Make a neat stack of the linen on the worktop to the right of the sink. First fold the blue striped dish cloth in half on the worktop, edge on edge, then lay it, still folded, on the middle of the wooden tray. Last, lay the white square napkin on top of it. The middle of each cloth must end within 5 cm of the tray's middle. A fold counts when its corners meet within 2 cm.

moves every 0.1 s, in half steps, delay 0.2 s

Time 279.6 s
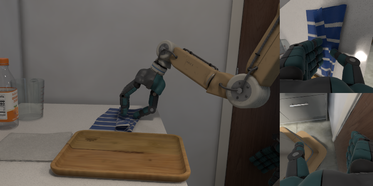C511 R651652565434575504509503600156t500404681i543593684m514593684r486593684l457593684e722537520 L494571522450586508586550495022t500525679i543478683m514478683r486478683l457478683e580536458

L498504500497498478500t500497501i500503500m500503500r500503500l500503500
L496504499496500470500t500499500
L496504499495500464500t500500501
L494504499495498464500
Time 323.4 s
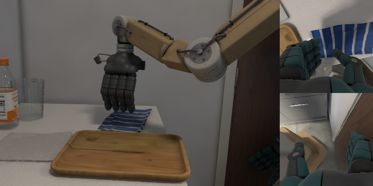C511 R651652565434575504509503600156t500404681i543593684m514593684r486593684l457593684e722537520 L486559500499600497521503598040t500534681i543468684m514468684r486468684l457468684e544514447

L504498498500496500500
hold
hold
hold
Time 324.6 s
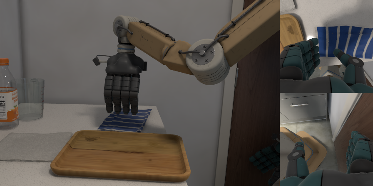C511 R651652565434575504509503600156t500404681i543593684m514593684r486593684l457593684e722537520 L486559498500600497513503599049t500539681i543464684m514464684r486464684l457464684e545514446

L504522499
L504528499502500500500
L502532500
L502530500
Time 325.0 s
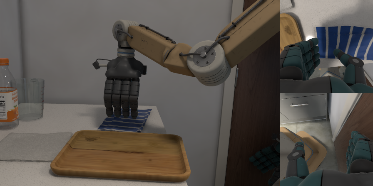C511 R651652565434575504509503600156t500404681i543593684m514593684r486593684l457593684e722537520 L486565498500600497513503599049t500539681i543464684m514464684r486464684l457464684e546516446

L502522500
L504512501502500502500
L504504499
hold
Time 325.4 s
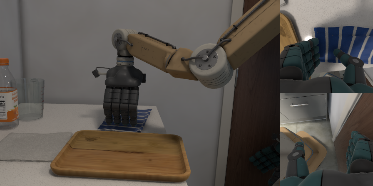C511 R651652565434575504509503600156t500404681i543593684m514593684r486593684l457593684e722537520 L486570498500600498513502599049t500539681i543464684m514464684r486464684l457464684e548517446

L502494500500500500500
hold
L502496502
L504502499
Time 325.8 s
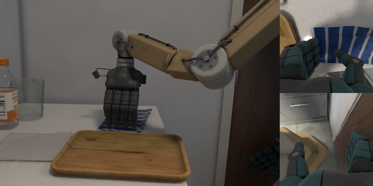C511 R651652565434575504509503600156t500404681i543593684m514593684r486593684l457593684e722537520 L486571498500600498513502599049t500539681i543464684m514464684r486464684l457464684e548517446

L504506499
L504506499
L502506500
L502506500
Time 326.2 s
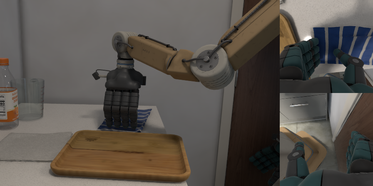C511 R651652565434575504509503600156t500404681i543593684m514593684r486593684l457593684e722537520 L486572498500600498513502599049t500539681i543464684m514464684r486464684l457464684e548518446

L502506500
L504506499
L504496499t500501500
hold
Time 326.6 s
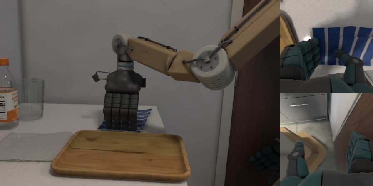C511 R651652565434575504509503600156t500404681i543593684m514593684r486593684l457593684e722537520 L486574498500600499513501599049t500538680i543464684m514464684r486464684l457464684e548518446

Lt500502500
Lt500501500
hold
Lt500501500
hold
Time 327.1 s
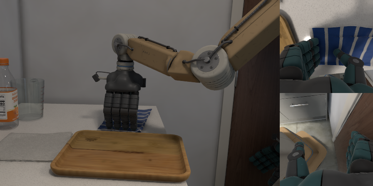C511 R651652565434575504509503600156t500404681i543593684m514593684r486593684l457593684e722537520 L486574498500600498513502599050t500539680i543464684m514464684r486464684l457464684e548518446

L502500500
hold
L504502499
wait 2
Lt500499500i500501500m500501500r500501500l500501500
L502502498t500492498i500504499m500504499r500504499l500504499
L502502498498500500500t500486497i500506499m500506499r500506499l500506499
Lt500482495i500508498m500508498r500508498l500508498
L504502499t500485496i500507499m500507499r500507499l500507499
L504502499498500500500t500488497i500507499m500507499r500507499l500507499
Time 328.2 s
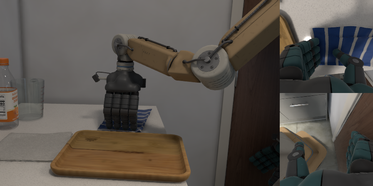C511 R651652565434575504509503600156t500404681i543593684m514593684r486593684l457593684e722537520 L486574498500600498513502599039t500532678i543468683m514468683r486468683l457468683e548518446

Lt500491498i500506499m500506499r500506499l500506499
Lt500493499i500506500m500506500r500506500l500506500
L504502501500500500500t500494500i500505500m500505500r500505500l500505500
Lt500495500i500505500m500505500r500505500l500505500
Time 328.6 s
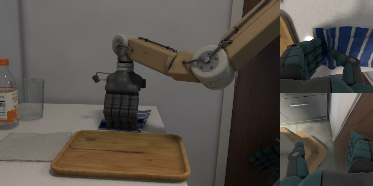C511 R651652565434575504509503600156t500404681i543593684m514593684r486593684l457593684e722537520 L486574498500600497513503599018t500519675i543475682m514475682r486475682l457475682e549518447

L504502501500500500500t500495500i500505500m500505500r500505500l500505500
Lt500495499i500505500m500505500r500505500l500505500
L504504501500500500500t500495499i500504500m500504500r500504500l500504500
Lt500495499i500504500m500504500r500504500l500504500
